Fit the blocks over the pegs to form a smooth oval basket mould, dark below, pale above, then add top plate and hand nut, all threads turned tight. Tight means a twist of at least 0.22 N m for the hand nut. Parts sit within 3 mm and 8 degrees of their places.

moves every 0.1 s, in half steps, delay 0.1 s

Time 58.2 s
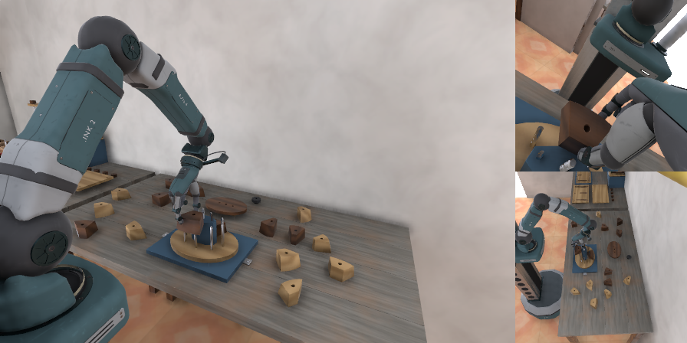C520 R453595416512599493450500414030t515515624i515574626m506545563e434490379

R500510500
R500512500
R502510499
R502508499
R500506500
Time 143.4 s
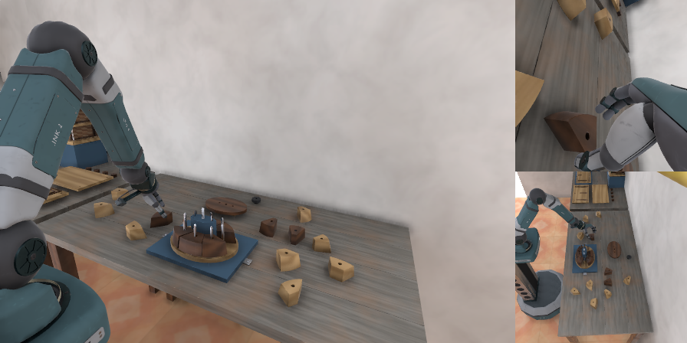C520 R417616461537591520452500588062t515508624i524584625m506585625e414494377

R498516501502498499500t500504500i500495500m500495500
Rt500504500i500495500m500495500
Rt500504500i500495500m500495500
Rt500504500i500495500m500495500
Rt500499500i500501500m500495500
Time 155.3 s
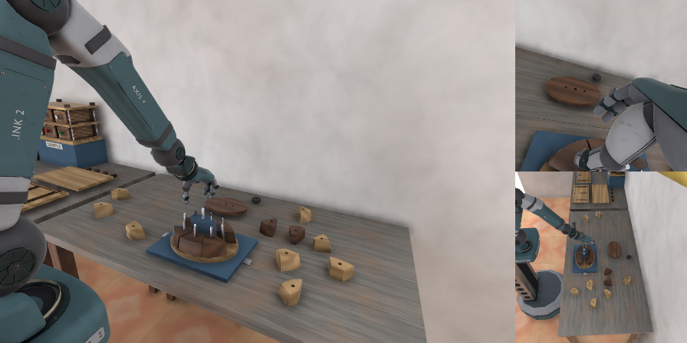C520 R455590438479594527573496569055t516510624i524580625m506580625e424478347

hold
R501502502t499500500i500502500m500502500
R511504504501504502500t500492500i500510500m500510500
R524506508503508501500i500509500
R545512514504512503500t500493500
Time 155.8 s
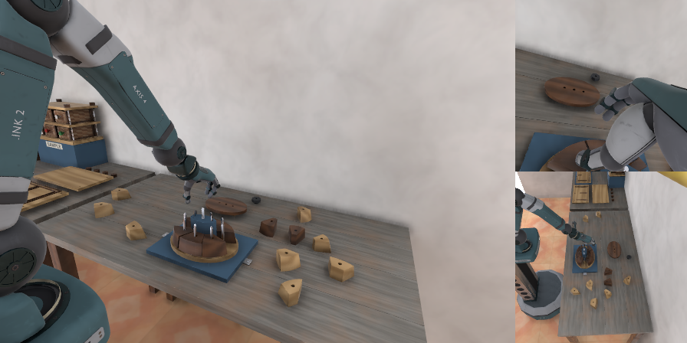C520 R457590439479594528574497567062t515508624i524586626m506586625e424478347

R563516518506518504500
R581522520507524505500
R597524519510526506500
R604526516512528505500
R606528512512528505500
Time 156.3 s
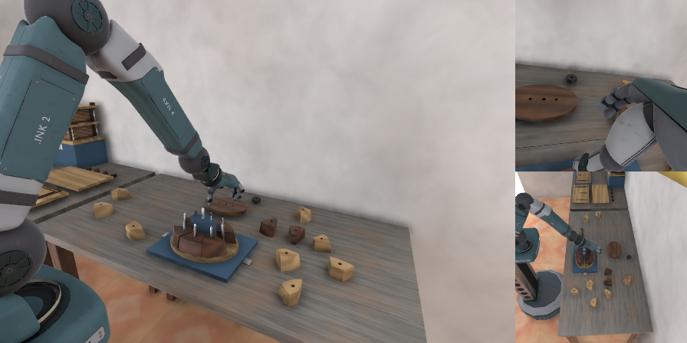C520 R476595445481591538586497552071t515504624i524589625m506590625e432483356

R608528507512528505500
R610528501512528505500
R610526497511526504500
R608526493511526504500
R607526487511526504500
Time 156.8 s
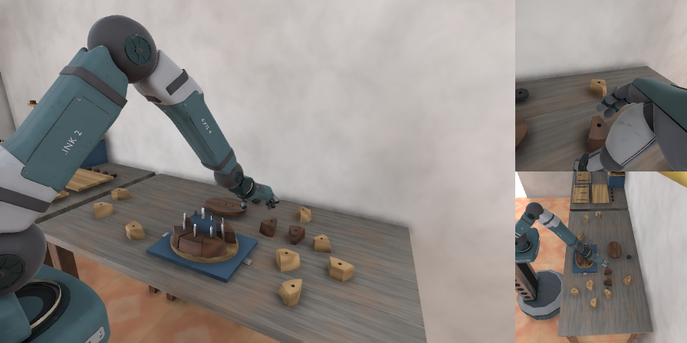C520 R504602447487585550596498529071t515504624i524590625m506590625e446492364

R607526485511524504500
R600528482511524504500
R590528480510522502500
R573526482507516501500
R555524484504512500500
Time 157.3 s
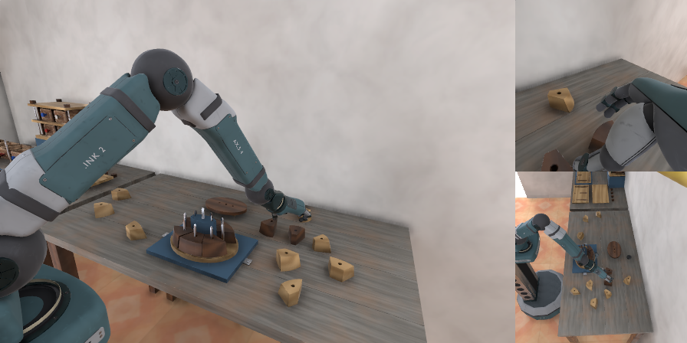C520 R530610444495580560600500508071t515504624i524590625m506590625e460503367

R532518489504508500500
R515512495
R505506497
hold
hold
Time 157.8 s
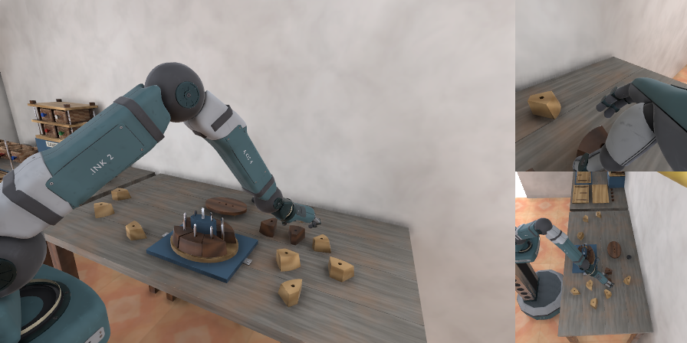C520 R536613442498579562600500503071t515504624i524590625m506590625e464508368

hold
R500506500t500506500i500495500m500495500
R500514500
R500524500t500506500i500495500m500495500
R499530498t500505500i500495500m500495500
R499526498t500505500i500495500m500495500
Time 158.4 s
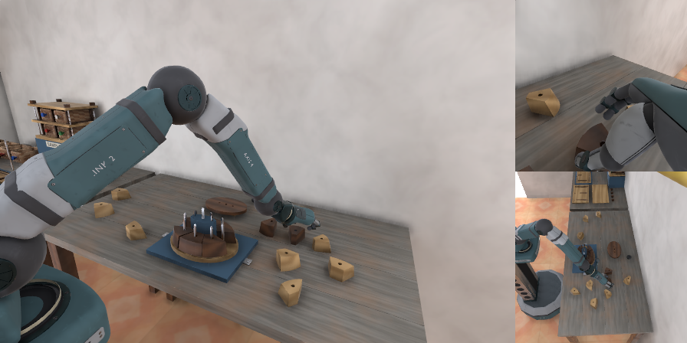C520 R536616442498579562600500503061t515509624i524585625m506585625e465510369

R500516500i500495500m500495500
R500508500t500504500i500495500m500495500
Rt500504500i500495500m500495500
Rt500504500i500495500m500495500
Rt500504500i500495500m501495500
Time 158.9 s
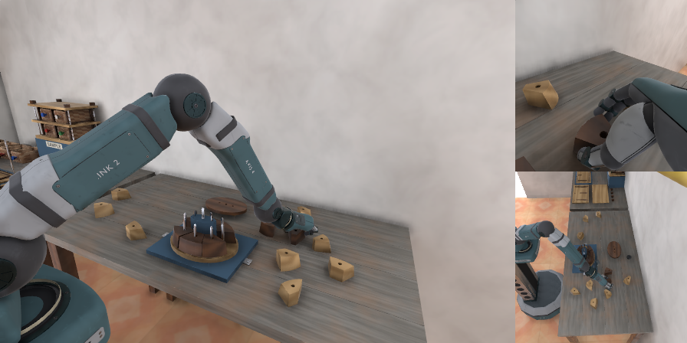C520 R536620442498579562600500503047t515515624i524577625m506578625e467512370

Rt500499500i500495500m501500500
Rt500503500i500499500m500499500
Rt500508499i499498499m500498499
Rt501509499m500497499
Rt501509499i500497499m500495499
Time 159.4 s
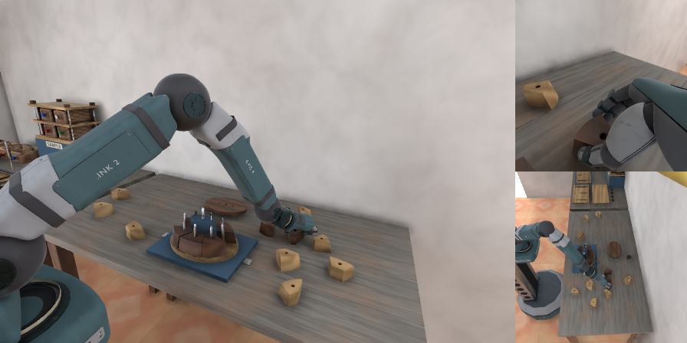C520 R536620442498579562600500503044t515516624i524574625m506576625e467512370

hold
Ri500496500
R500500500498500501500t500508499
R500500500496496500500
R500500500491494500500
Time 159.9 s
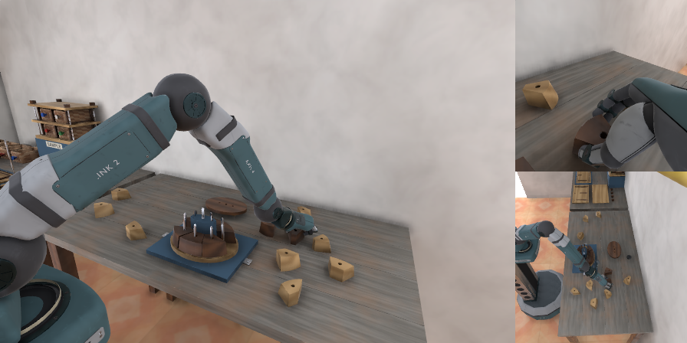C520 R536620442498579561600500503042t516517624i524574625m506576625e467512370

R501500502484488499500
R500500504477484498500
R501500506474480497500
R501500506474478497500
R501498506475476495500
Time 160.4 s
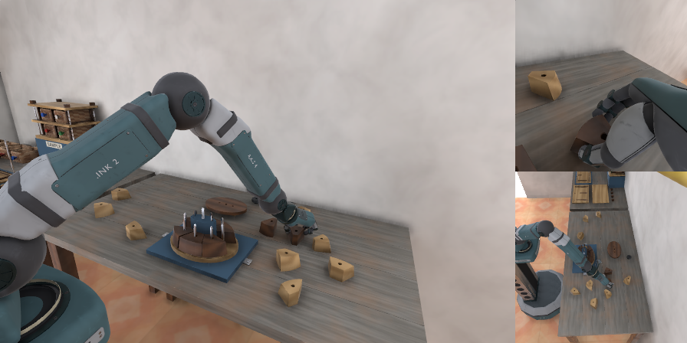C520 R536620442493588547599500516042t515517624i524573625m506575625e466512370

R501498506477474494500
R499500507477474494500
R498500505479474493500
R500500504479472490500
R500500504479472490500
